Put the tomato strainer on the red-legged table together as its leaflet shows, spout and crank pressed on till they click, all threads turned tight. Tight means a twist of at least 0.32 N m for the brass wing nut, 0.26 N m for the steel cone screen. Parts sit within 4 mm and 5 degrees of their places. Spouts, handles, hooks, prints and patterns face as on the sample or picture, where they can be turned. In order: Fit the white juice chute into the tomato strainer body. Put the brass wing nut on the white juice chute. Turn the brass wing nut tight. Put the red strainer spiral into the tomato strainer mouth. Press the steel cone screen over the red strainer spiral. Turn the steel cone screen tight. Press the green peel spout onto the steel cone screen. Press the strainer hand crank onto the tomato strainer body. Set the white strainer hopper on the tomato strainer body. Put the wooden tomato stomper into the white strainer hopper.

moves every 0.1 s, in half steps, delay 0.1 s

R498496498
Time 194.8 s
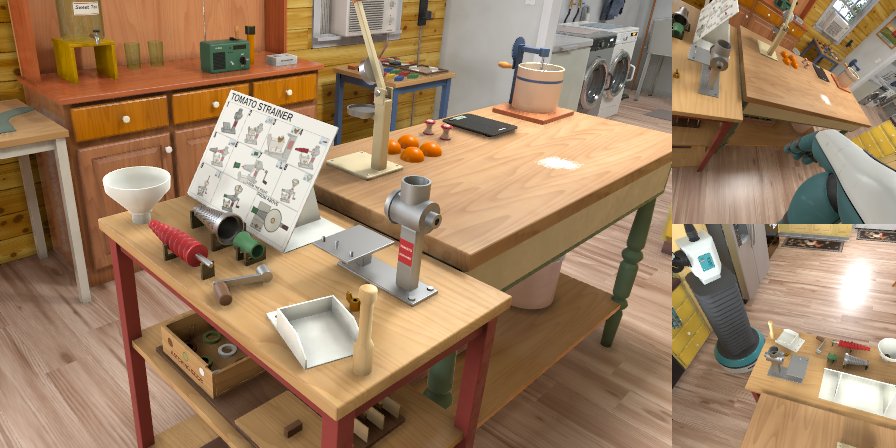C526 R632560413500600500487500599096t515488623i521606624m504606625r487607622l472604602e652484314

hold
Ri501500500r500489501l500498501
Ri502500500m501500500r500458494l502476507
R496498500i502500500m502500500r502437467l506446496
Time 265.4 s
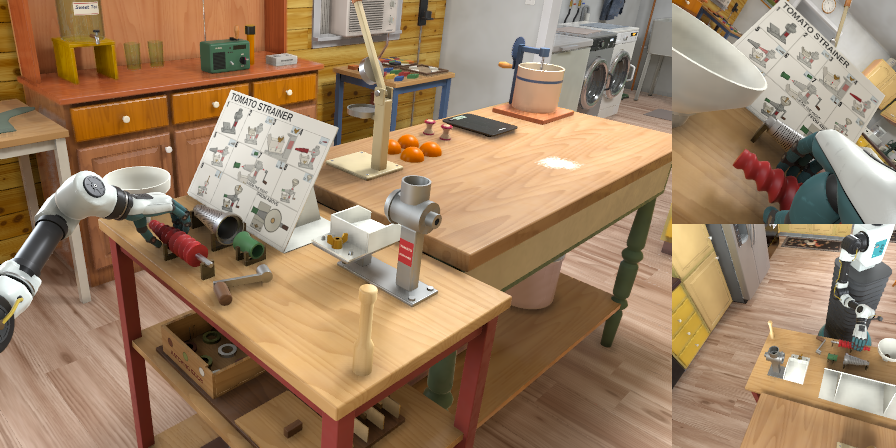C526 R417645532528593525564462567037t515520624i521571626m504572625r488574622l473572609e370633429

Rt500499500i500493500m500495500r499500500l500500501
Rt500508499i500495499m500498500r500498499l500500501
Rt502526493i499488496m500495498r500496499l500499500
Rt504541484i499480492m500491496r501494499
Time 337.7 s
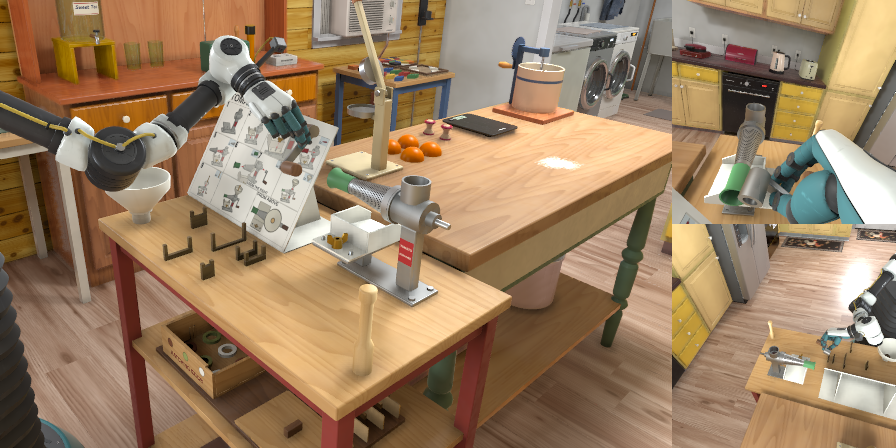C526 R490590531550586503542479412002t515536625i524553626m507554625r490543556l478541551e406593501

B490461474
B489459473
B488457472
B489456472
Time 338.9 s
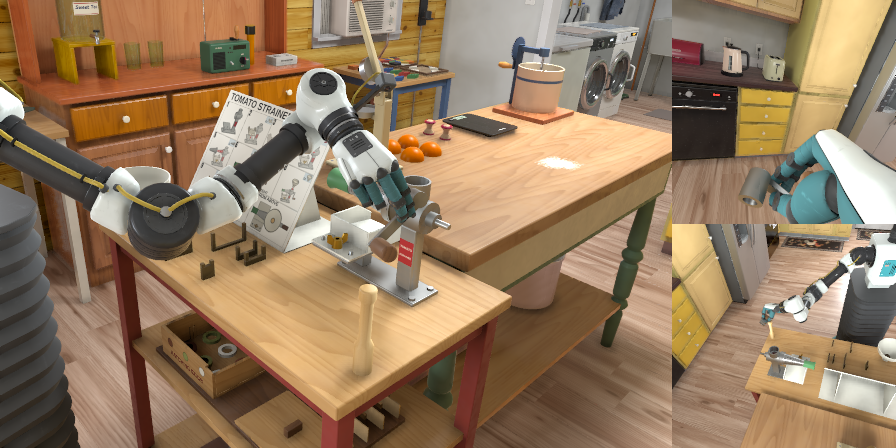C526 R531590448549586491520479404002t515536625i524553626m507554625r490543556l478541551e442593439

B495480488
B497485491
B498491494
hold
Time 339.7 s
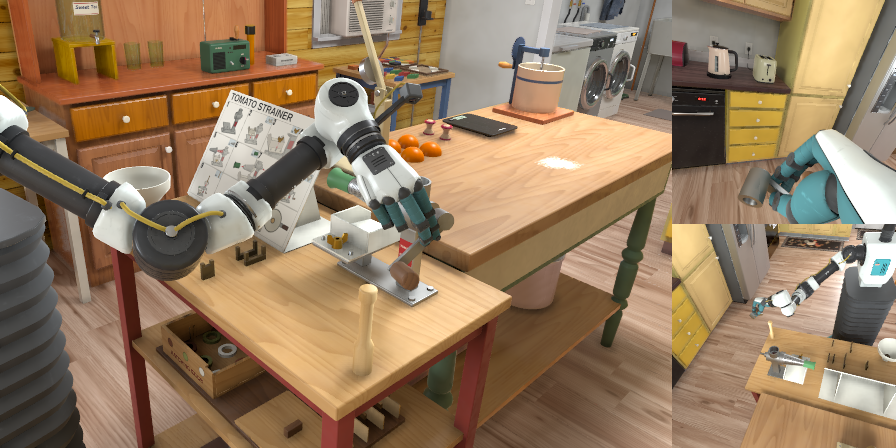C526 R536590432549586489516479404002t515536625i524553626m507554625r490543556l478541551e447593427

hold
hold
hold
hold
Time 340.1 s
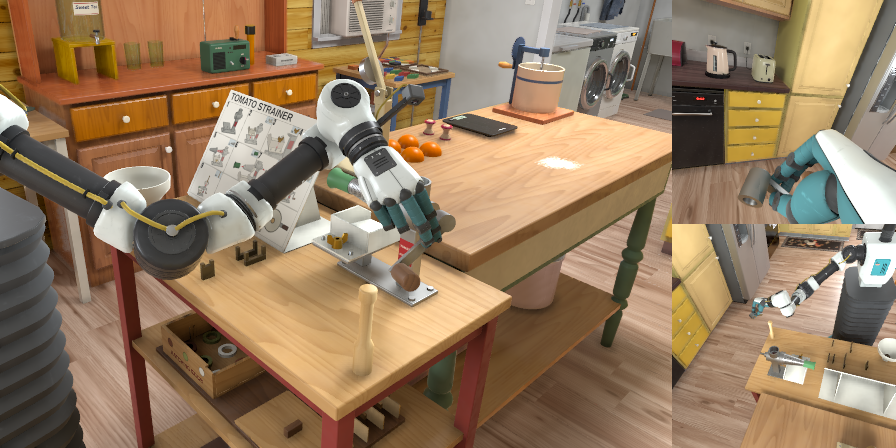C526 R537590432549586488515479403002t515536625i524553626m507554625r490543556l478541551e448593427

R500500506502498496500
R505508514506494492500
R515520529513488486500
R523528539517482481500
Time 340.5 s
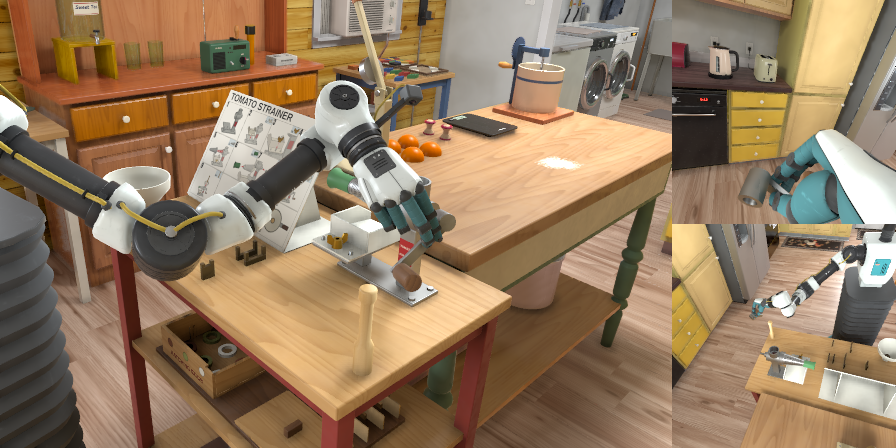C526 R538591434551585491516480403002t515536625i524553626m507554625r490543556l478541551e447593427

R526532547519480477500
R526534549521480477500
R528536549523478477500
R528536549521478475500
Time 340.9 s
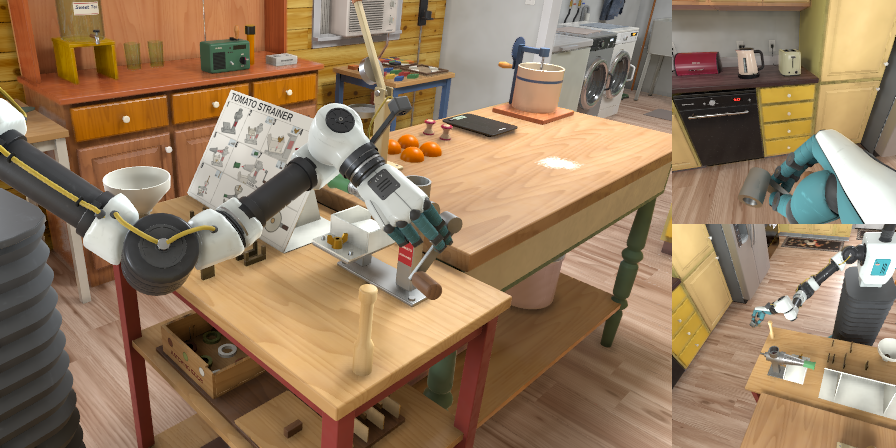C526 R544598444564576510527490404002t515536625i524553626m507554625r490543556l478541551e444598424

R528536549521478475500
R528538549521478477500
R530536549521478475500
R530538549521478475500
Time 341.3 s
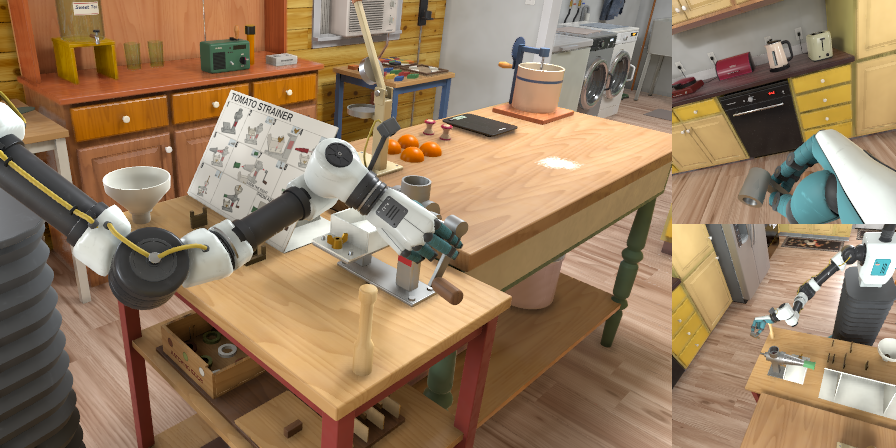C526 R551606455573561532541499409002t515536625i524553626m507554625r490543556l478541551e440602422

R530536549523480475500
R530536549523480475500
R530536549521480475500
R524532545517480479500
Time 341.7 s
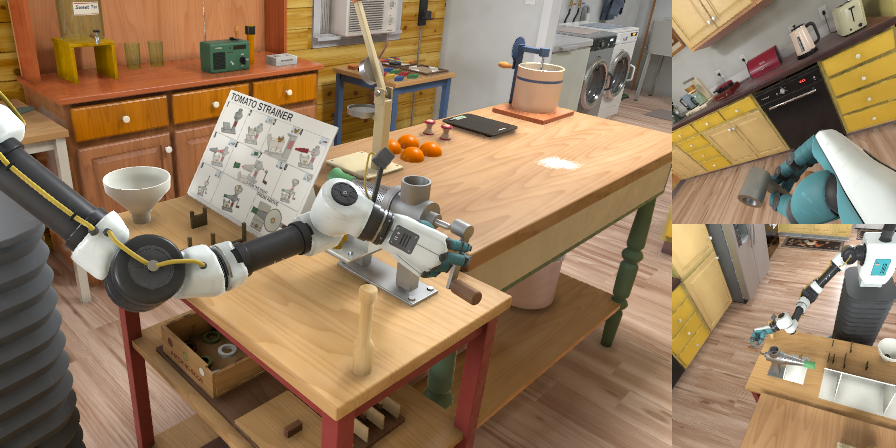C526 R559614467576541551555504416002t515536625i524553626m507554625r490543556l478541551e438607428

R509520536511486486500
R493508524506494494500
R490498512
hold
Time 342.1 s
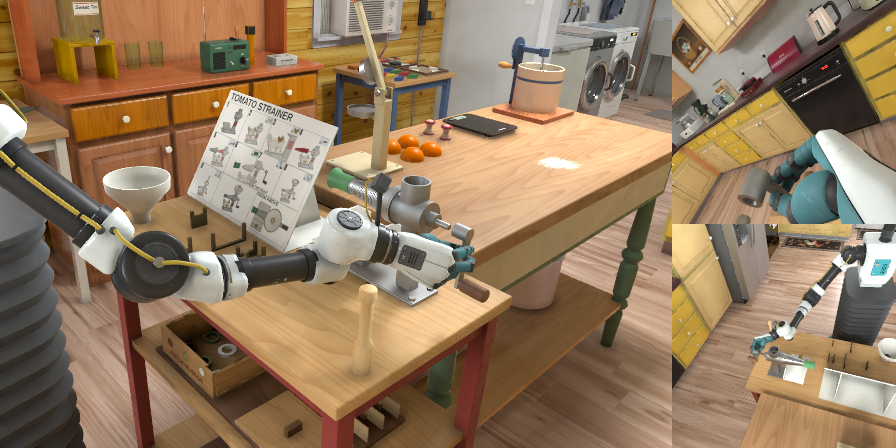C526 R562620475574528562563506423002t515536625i524553626m507554625r490543556l478541551e437608434

hold
hold
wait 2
R496492498
hold
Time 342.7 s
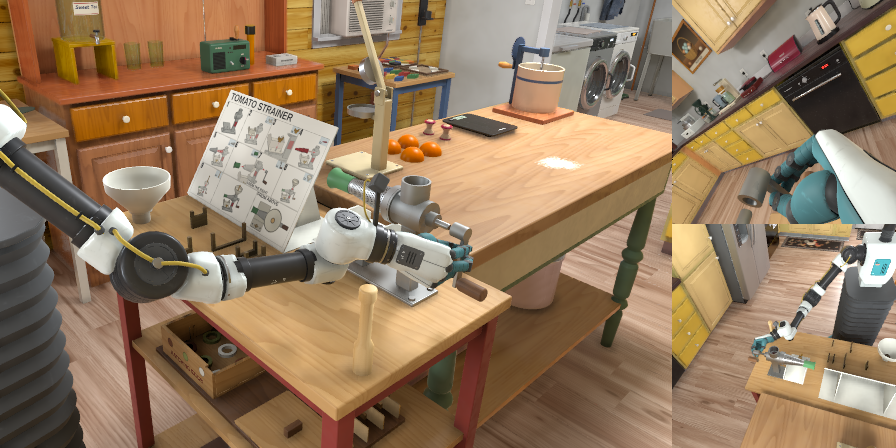C526 R561620475574528562563506423002t515536625i524553626m507554625r490543556l478541551e437608434

hold
Rt503521492i497488495m499491495
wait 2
R496496502500500498500
R494496504
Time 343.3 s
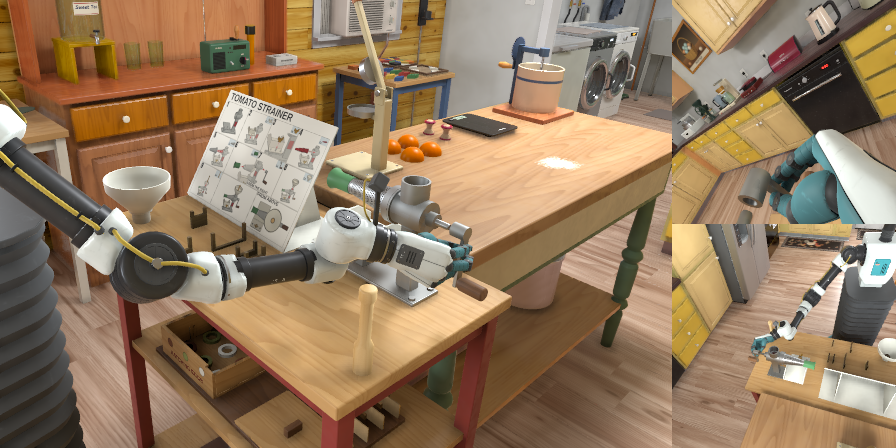C526 R561619475574528562563506423002t515536625i523553626m507554625r490543556l478541551e437608434

R492496506502498496500
R488496508502498496500
R486498507
R486496509502498498500
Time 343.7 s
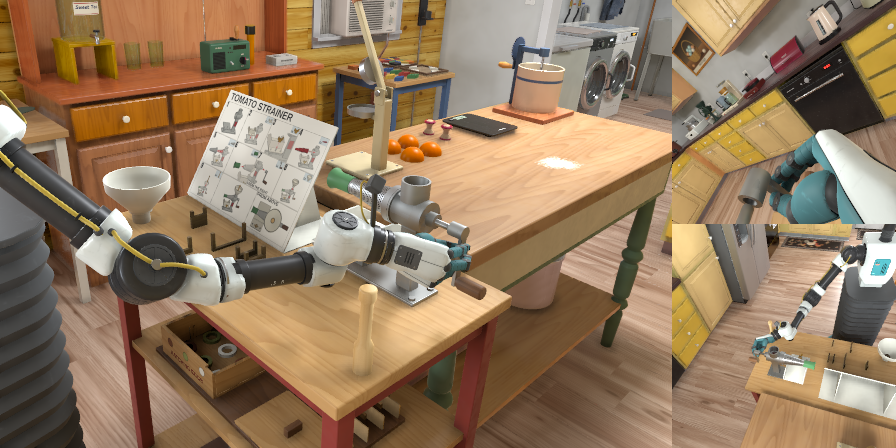C526 R560620476574526563564505423002t515536625i523553626m507554625r490543556l478541551e436609433

R488494510
R488494510
R490494508
R494496504
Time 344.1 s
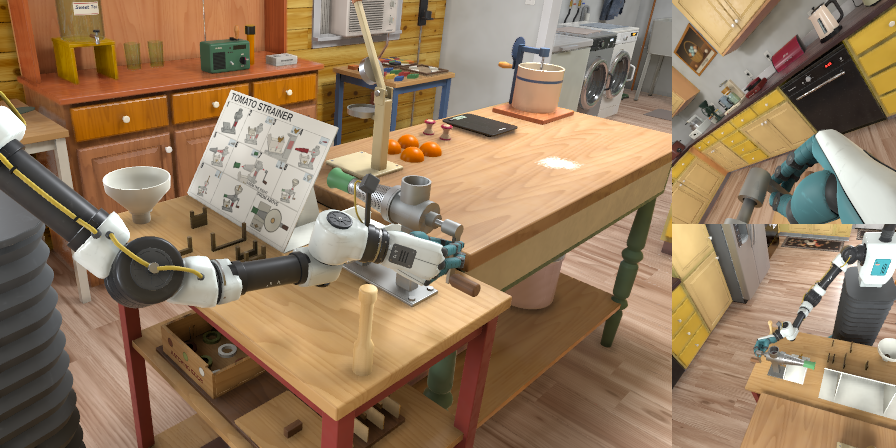C526 R558619479573524564564505424002t515536625i523553626m507554625r490543556l478541551e435610433

hold
R496494500
R496494500
hold
Rt504526489i497486494m499489494
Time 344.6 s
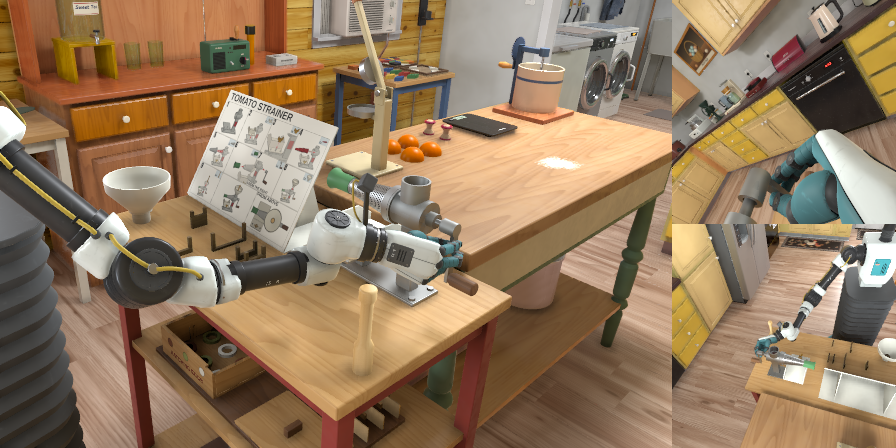C526 R558620479573525563564505424002t515536625i523553626m507554625r490543556l478541551e435610433

R496494502t506538480i495480490m498483490r500500501
R494494504t507542475i494477488m498481488
R490496506t507543475m497480487
R486496507r500500499
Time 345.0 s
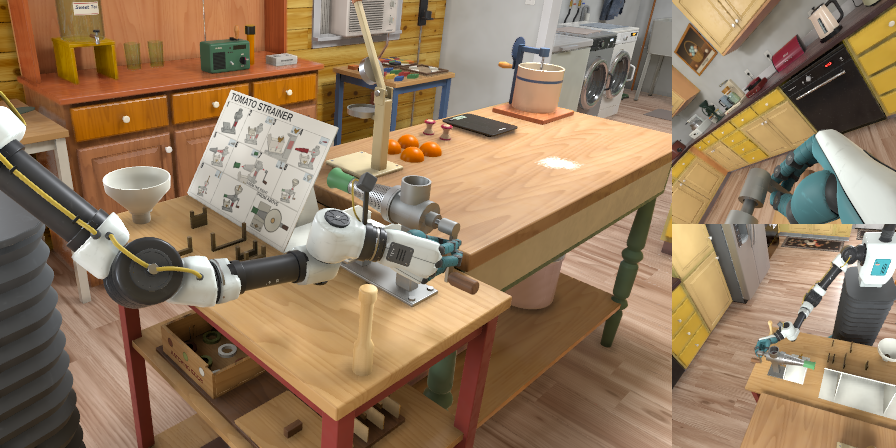C526 R557619480573524564564505424001t515537624i524552626m506554625r490543557l478541551e435610433

R486496511
R485494513
R485494513
R483494515t507541476i493475487m498478487
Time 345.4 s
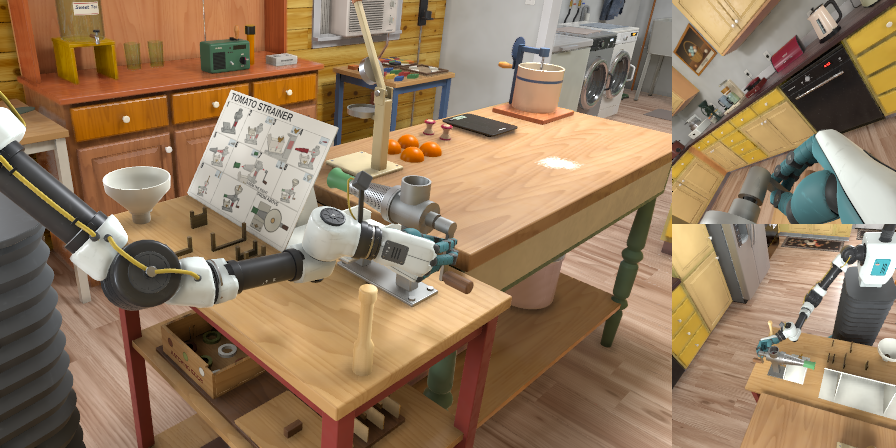C526 R555620481574525563564505423001t515538624i524554626m507555625r490543556l478541551e434611434

R481494515
Rt507539477i492473486m498476486
R483496515t506539476i492473487m498477486
hold
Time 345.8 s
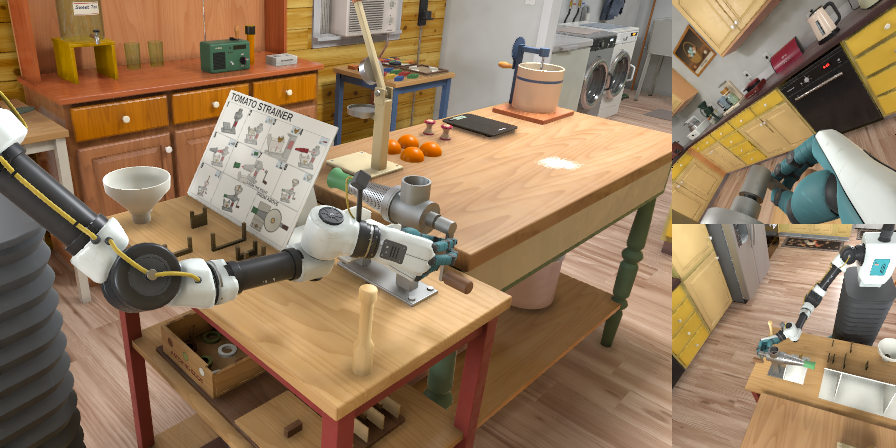C526 R555620481574525562563505423001t515540624i525555627m506557626r490543556l478541551e433612434

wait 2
R487492514
R488492512
R492492510
R494494506
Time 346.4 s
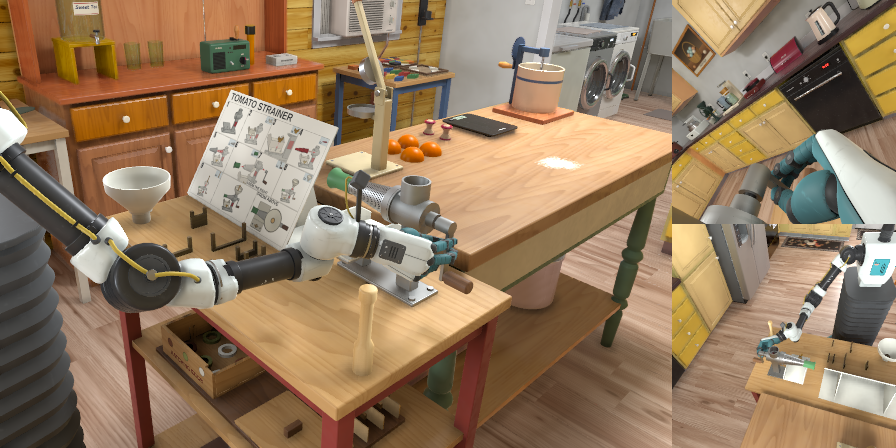C526 R555620482574525562563505423001t516541623i526557627m508558626r490543556l478541551e433612434

R496492502
R500492500
R502494498500498498500
R502494496t506540476i491474488m497478488
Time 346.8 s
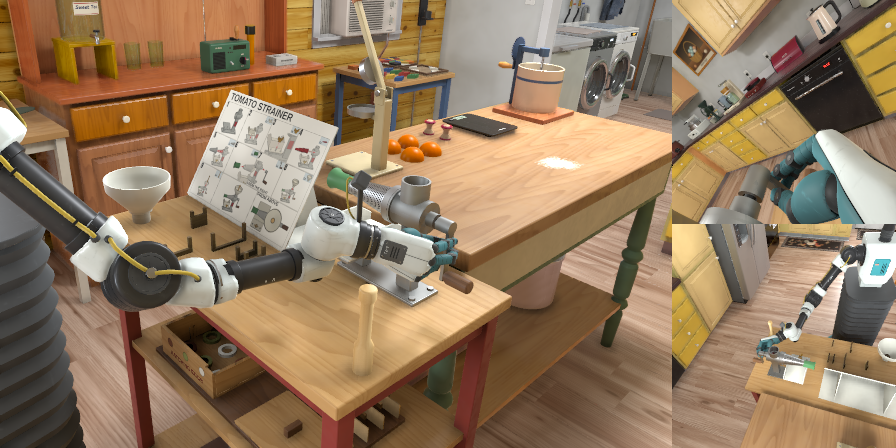C526 R555620481574525563564505423001t516540624i526555627m508556626r490543556l478541551e434611434

R502494494
hold
R500496496i492477489m498481489
hold
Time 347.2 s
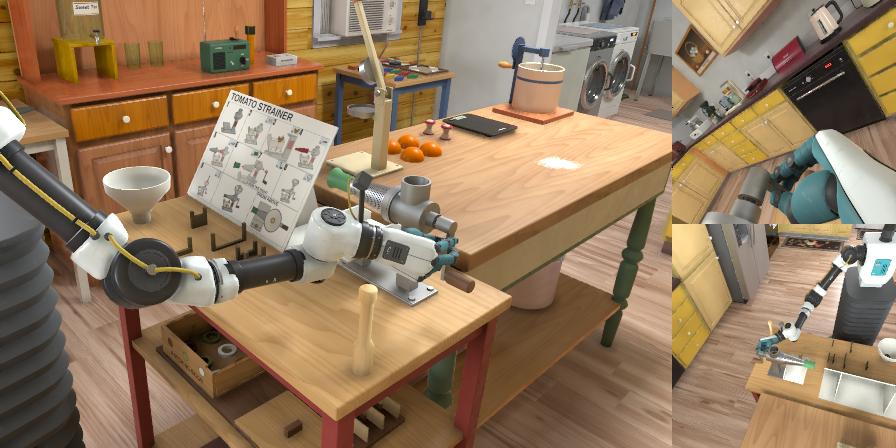C526 R556619481574524563564505423001t515537624i525553627m506555625r490543556l478541551e434611434

hold
hold
R496494498498500502500
R496494498496500504500t504533483i494483492m498486492
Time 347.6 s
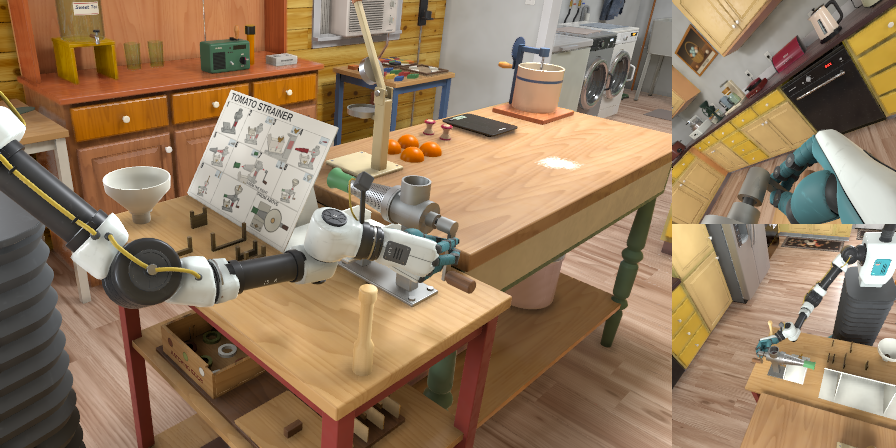C526 R556619481574525563564505423001t515537624i525553627m507555625r490543556l478541551e434611434

R496494498496500504500t501512496i498494498m499495498
Rt500499500i499501500m499501500
Rt499497500i499503500m499503500
Rt500496500i501507501m500505500
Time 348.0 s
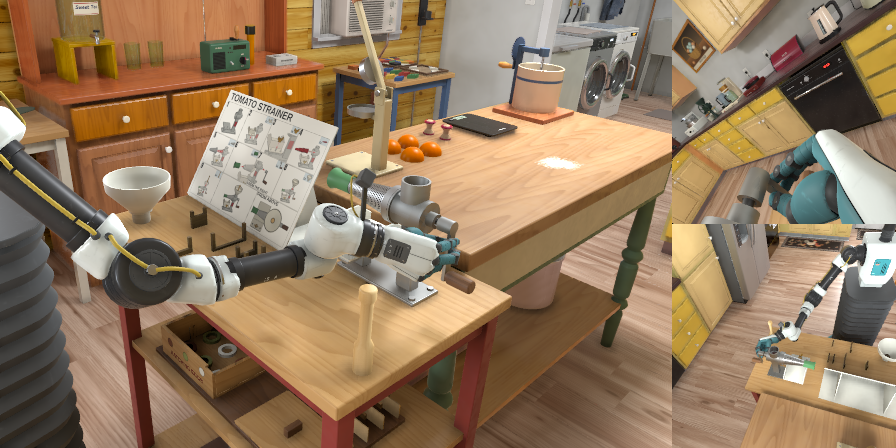C526 R556619480573528562564505423005t515535625i525554627m507556626r490543556l478541551e434611434

Rt500489500i500518500m500513500r500498504l500500503
Ri500515500m499509500r500499504l500499503
Rt500496499i498506498r500498507l501498506
Rt500501500
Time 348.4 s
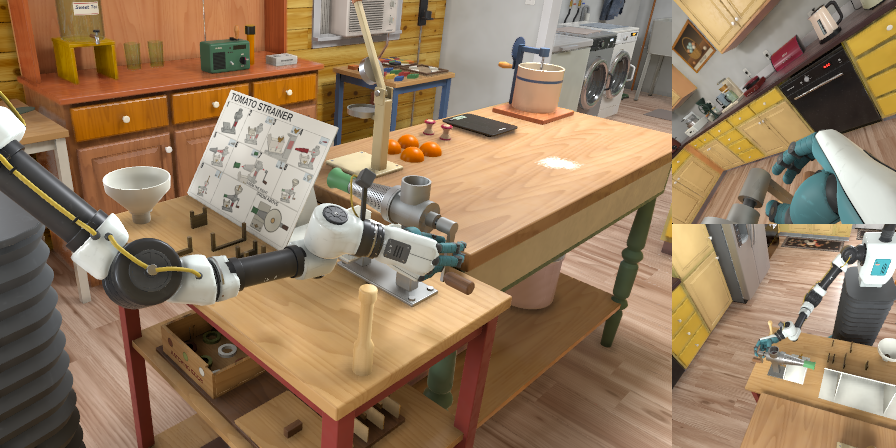C526 R556619480573527562564505423028t515525625i526569627m507566625r490542559l478541554e434611434

Ri499497499r500500503l500500503
Ri499499500r500500502l500500502
Rt500501500r500500502l500500502
hold
Rr500500502
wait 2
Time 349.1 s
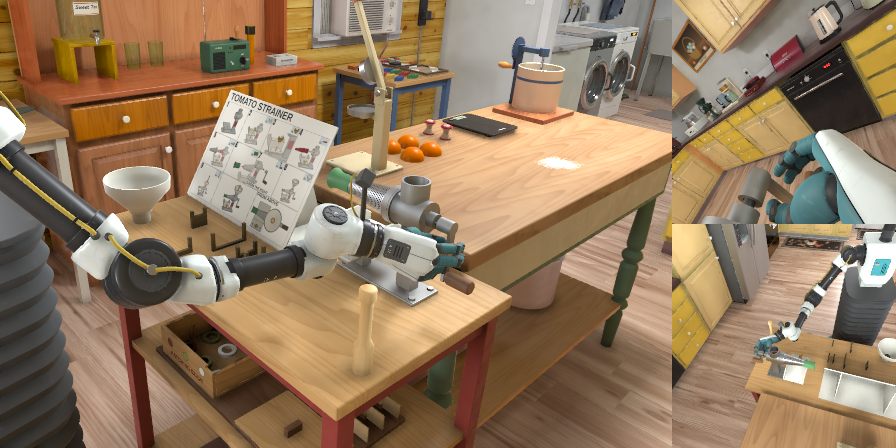C526 R556619480573527563564505423024t515527625i523567626m506566625r490541566l478539559e434611434

hold
R488492494
R479488485
R467484473
R459480464
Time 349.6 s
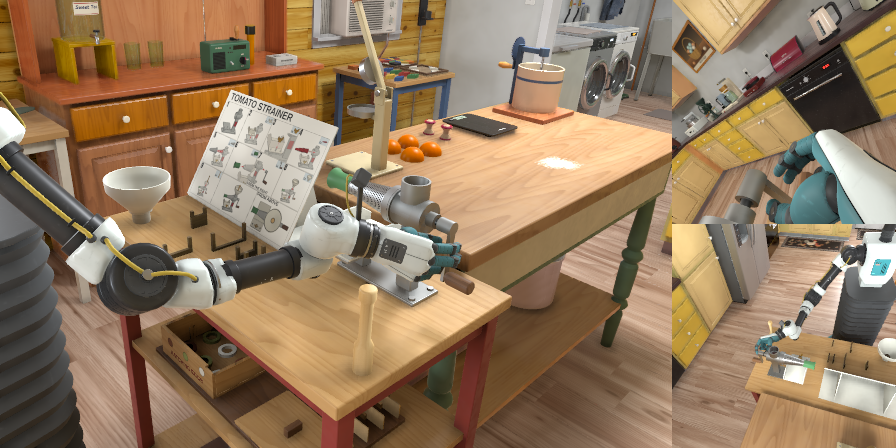C526 R554618478573528562564505423024t515527625i523567626m506566625r490541566l478539559e434611431

R461482469
R471484479
R482490489
hold
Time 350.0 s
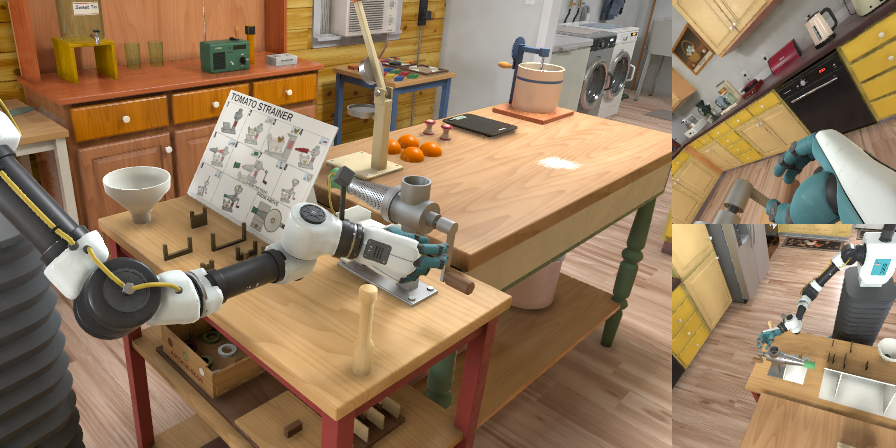C526 R547616472573527563564505423024t515527625i523567626m506566625r490541566l478539559e431611418

hold
hold
hold
hold
R488494508494494500500t500498500i500501500m500502500
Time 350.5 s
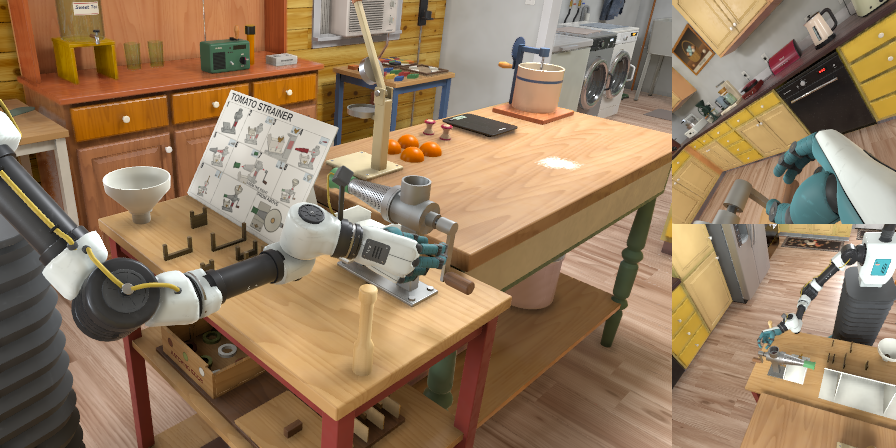C526 R547616472573527563564505423024t515527625i523567626m506566625r490541566l478539559e431611416

R473490515486488499500
R451482526474478501500
R434476540466468503500i500501500
R424472547460462502500
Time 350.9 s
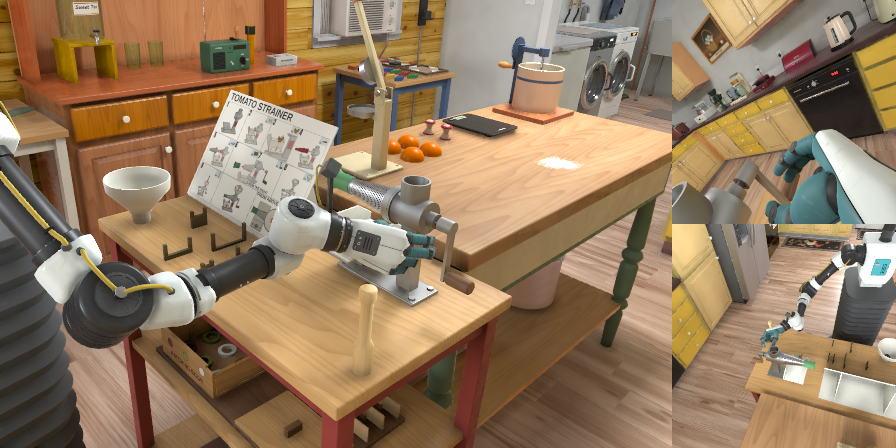C526 R539614477565537566573495431028t515525625i523568626m506568625r490541566l478539559e430610412

R420472551456460500500
R418474551458460500500
R418478553458458500500
R420480553460456500500
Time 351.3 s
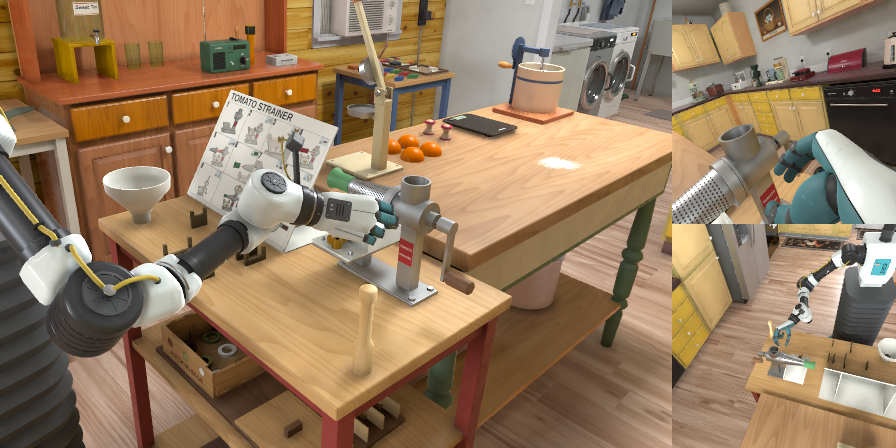C526 R522610487545558568589479459028t515525625i524568626m506568625r490541566l478539559e429605403

R420482553464456499500
R418484553466454497500
R416486555466450497500
R418488555470448497500
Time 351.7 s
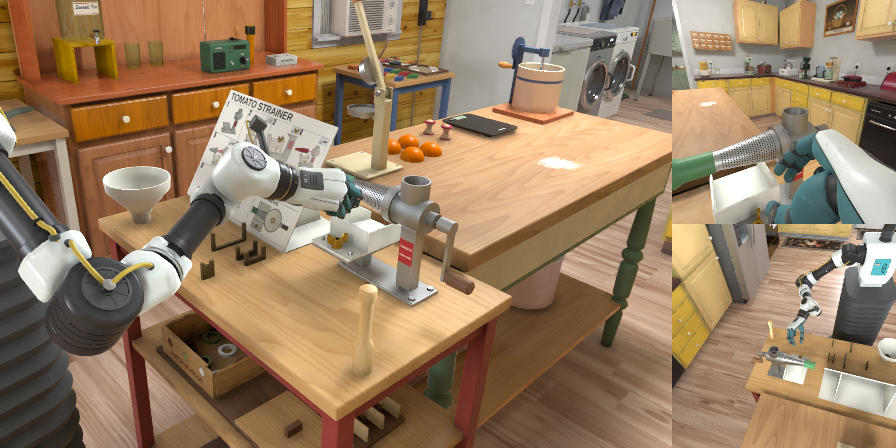C526 R504608498525575561596471497028t515525625i524568626m506568625r490541566l478539559e431603401

R418490557472448497500
R420494555476448495500
R420496555478446493500
R422498551482444491500
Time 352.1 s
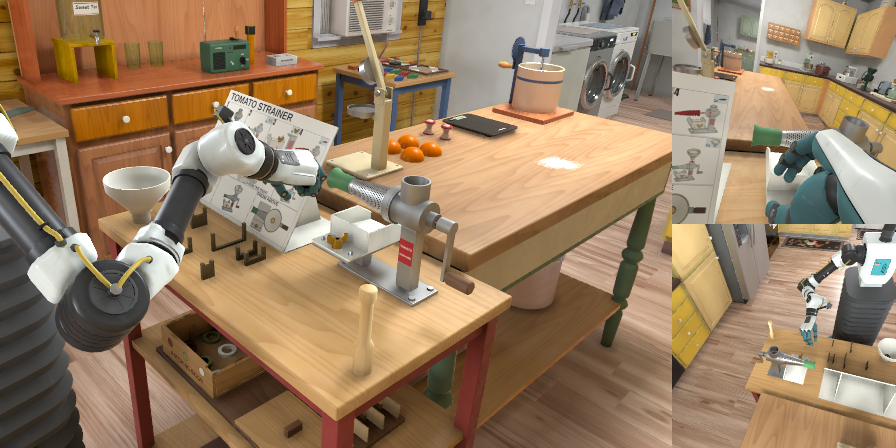C526 R486607509505586551588472538028t515525625i524568626m506568625r490541566l478539559e430607407

R422498551486444489500
R426502549490444490500
R426504549492442490500
R428506545494442490500
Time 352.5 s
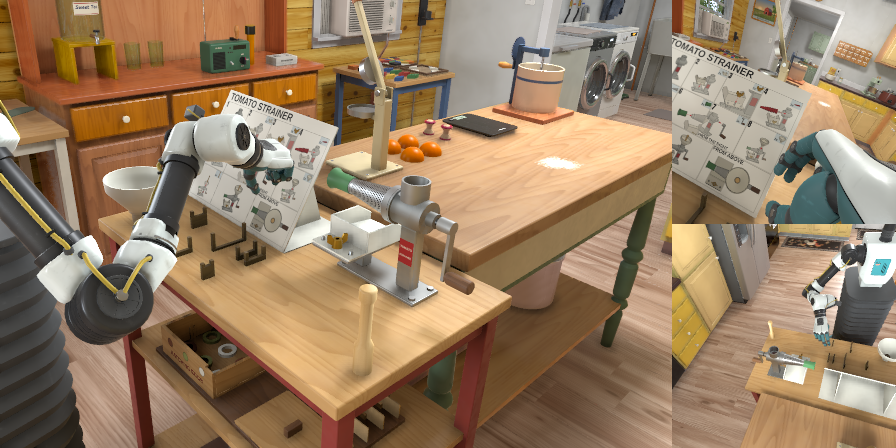C526 R469608519492590542562471573028t515525625i524568626m506568625r490541566l478539559e428613418

R428508545496442490500
R430510545500444490500
R430512545504444490500
R430512543508444492500
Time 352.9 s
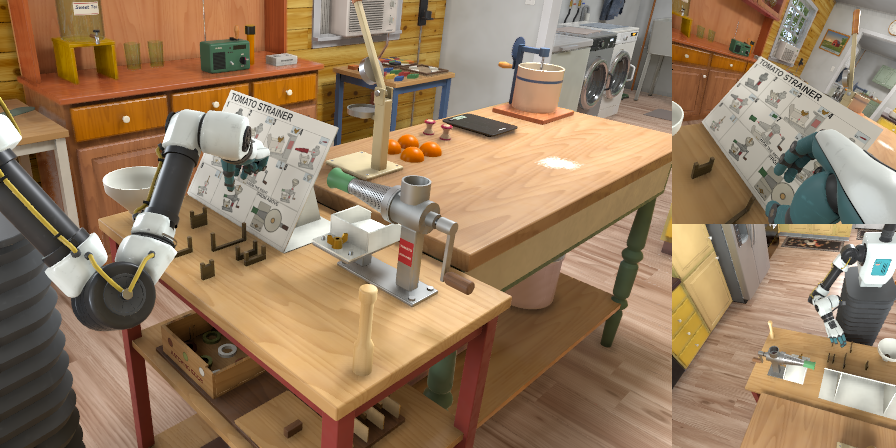C526 R454610528483592536525469592028t515525625i524568626m506568625r490541566l478539559e425619430

R430512541512444494500
R430516541516446495500
R432516541518448495500
R434518540520448497500
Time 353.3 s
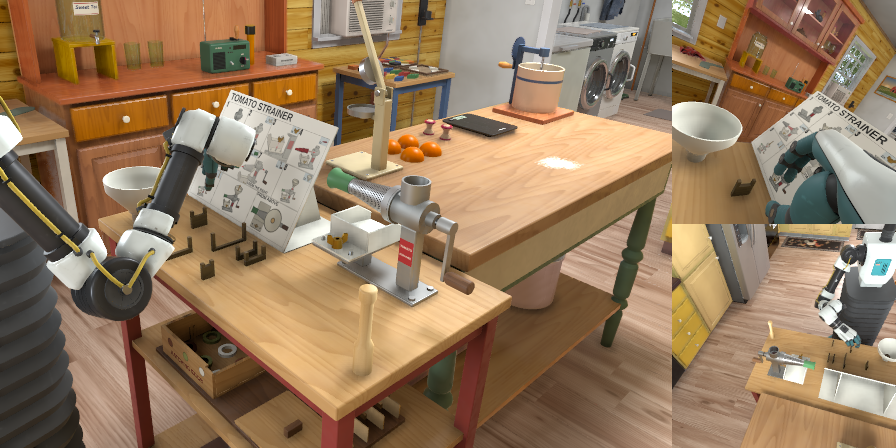C526 R439614537472589536485460590028t515525625i524568626m506568625r490541566l478539559e420622442

R434518540524446499500
R432522539526446501500
R434520540526448503500
R436520540524450503500
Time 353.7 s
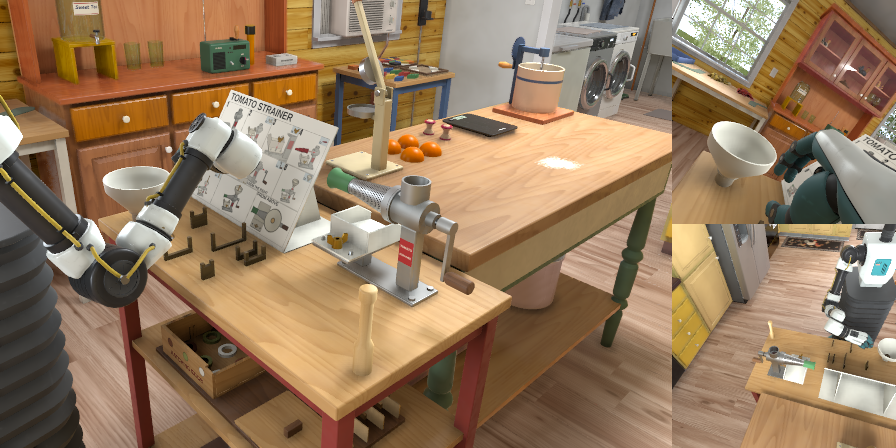C526 R424619546458583537453446569028t515525625i524568626m506568625r490541566l478539559e414624454

R441518538524452501500
R453512528518464501500
R471506515512478500500
R486502505506488498500
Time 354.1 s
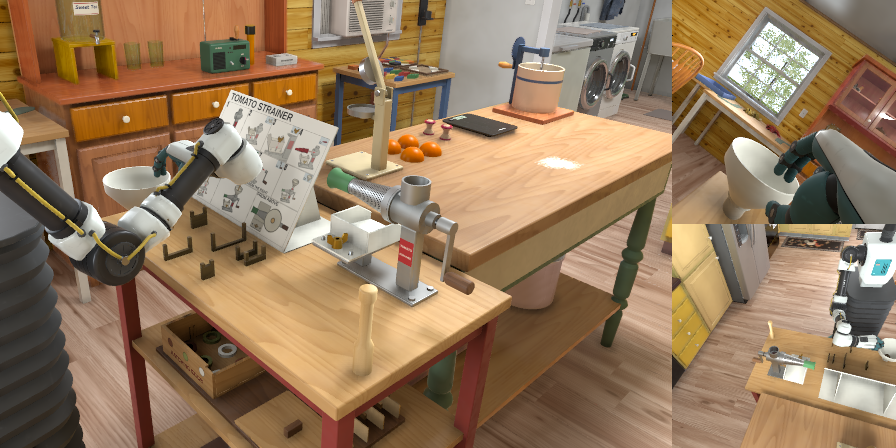C526 R413622553446577534437436544028t515525625i524568626m506568625r490541566l478539559e409621468

hold
hold
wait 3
R498498500
hold
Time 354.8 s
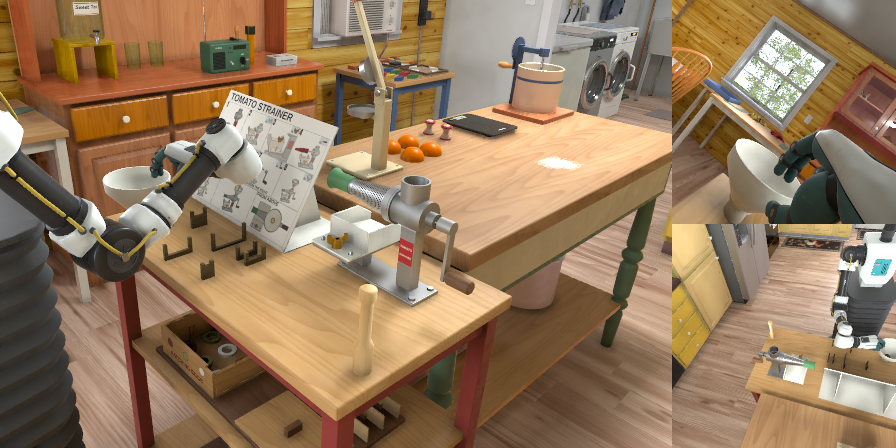C526 R412623553445577534435436540028t515525625i524568626m506568625r490541566l478539559e409621470

R498498500
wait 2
R492508504
R486520505
R484526507
R484526507
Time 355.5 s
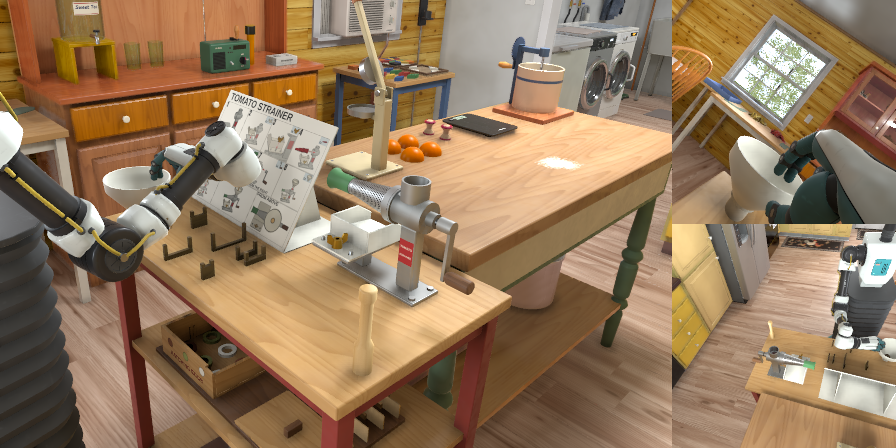C526 R411625554446577534435436540028t515525625i524568626m506568625r490541566l478539559e407621470

R484524507
R486522505
R488520506
R488518506500502500500t500506500i500494500m500495500
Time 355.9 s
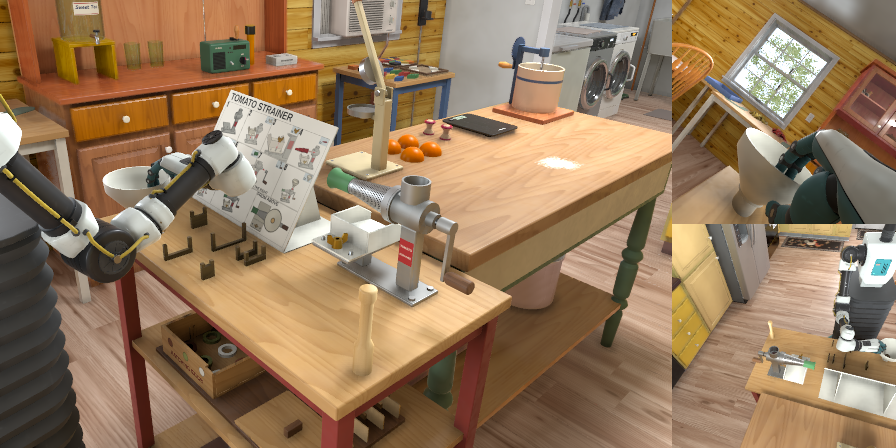C526 R408631556445577534435436540028t515525625i524568626m506568625r490541566l478539559e404622471

R490512504
R494506502t500506500i500494500m500495500
Rt500505500i500494500m500494500
Rt500505500i500494500m500495500
